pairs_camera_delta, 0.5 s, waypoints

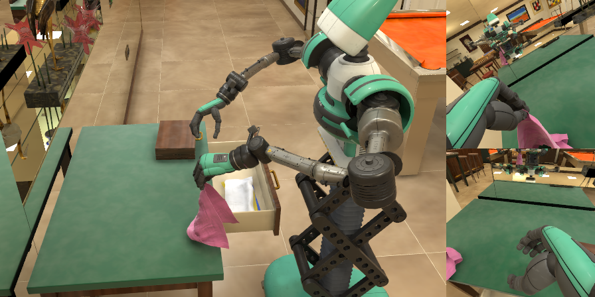R -60 -48 1611, -2 100 -5, -100 -2 2, 47, tips 15 16 124, 21 78 125, 4 78 125, -13 79 122, -27 80 109. L -58 92 1344, -33 66 67, 94 29 17, 0, tips 14 -45 123, 22 -51 126, 5 -49 126, -13 -47 121, -27 -49 109. Base. Camera 1806, 0 -85 -53

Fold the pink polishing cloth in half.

R: position x=-9 y=-4 z=+0 rotation rx=-6.7 ry=+5.0 rz=+4.6 grip=+1 thumb thumb_x=+0 thumb_y=+0 thumb_z=+0 index index_x=+0 index_y=+0 index_z=+0 middle middle_x=+0 middle_y=-1 middle_z=+0 ring ring_x=+0 ring_y=+0 ring_z=+0 little little_x=+0 little_y=+0 little_z=+0 | L: position x=-39 y=-76 z=-10 rotation rx=+5.2 ry=+8.0 rz=-7.4 thumb thumb_x=+6 thumb_y=-32 thumb_z=-19 index index_x=-4 index_y=+23 index_z=-12 middle middle_x=+1 middle_y=+12 middle_z=-7 ring ring_x=+0 ring_y=+0 ring_z=+0 little little_x=+0 little_y=+0 little_z=+0 | base forward=+0 left=+0 turn_left=+0.0
